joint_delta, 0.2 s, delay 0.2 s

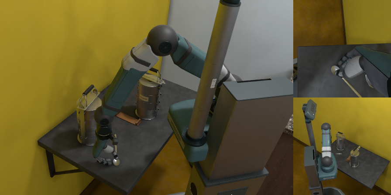R joints -84 49 106 24 -5, 96 428 25, -2 -60 -80, 3 80 -60, 20, tips 15 31 125, 21 65 126, 4 67 127. Torso joints 690. Base. Camera -683 583 964, 75 -27 -60, -27 -96 9

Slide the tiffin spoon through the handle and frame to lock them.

R500440520542500498t500500500i501498500m500497500 B500500500
